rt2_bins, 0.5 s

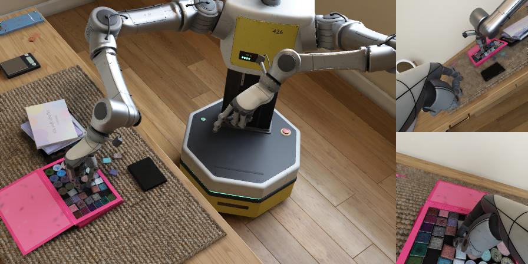R 783 -469 39, 23 16 -96, 48 -87 -3, 0, tips 17 39 134, 17 62 135, 7 47 77, -11 43 69. L 595 -61 184, 12 -12 -99, -71 68 -17, 0, tips 27 -85 102, 31 -119 131, 6 -44 71, -10 -41 63. Camera 1711 -99 1319, -68 -4 -73, -14 99 8

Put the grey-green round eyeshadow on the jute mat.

0 129 129 135 128 128 128 255 128 128 128 128 128 128 128 128 128 128 128 128 128 128 128 128 128 128 255 128 128 128 128 128 128 128 128 128 128 128 128
